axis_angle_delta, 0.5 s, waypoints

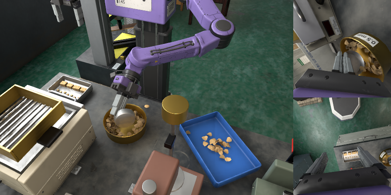R 429 -133 246, 0 0 -100, 0 100 0, 94. L 671 204 76, 85 -2 -52, -43 53 -73, 6. Camera 1101 538 668, -64 -32 -70, -42 91 -3

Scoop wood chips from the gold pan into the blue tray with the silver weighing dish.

right position: 0.1 0.0 0.0
left position: -0.7 -0.3 -0.6; rotation: -0.96 -0.27 0.07 4.5; gripper: 0.4
